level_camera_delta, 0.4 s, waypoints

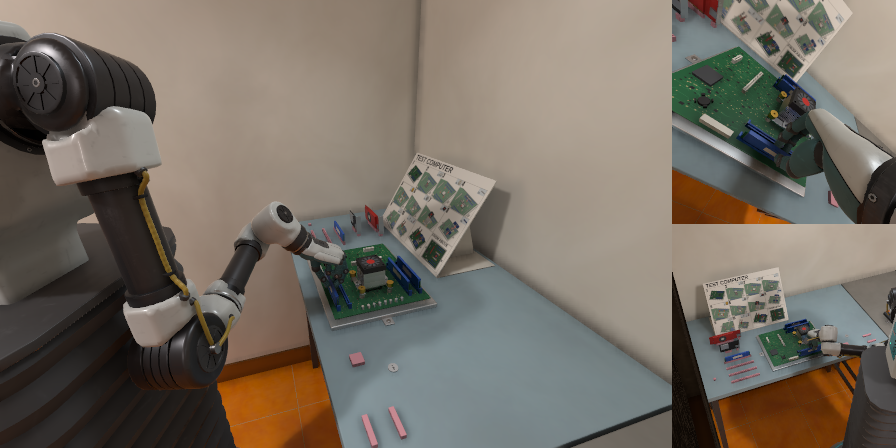R -38 446 653, 6 100 2, 96 -7 26, 5, tips 13 36 124, 23 56 126, 6 56 126, -11 43 56, -22 42 51. Base. Camera 510, -2 41 91, 100 6 0

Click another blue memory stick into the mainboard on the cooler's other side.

R500489500500500500506t500498500i500504500m500505500r500499502l501498504 B500500500
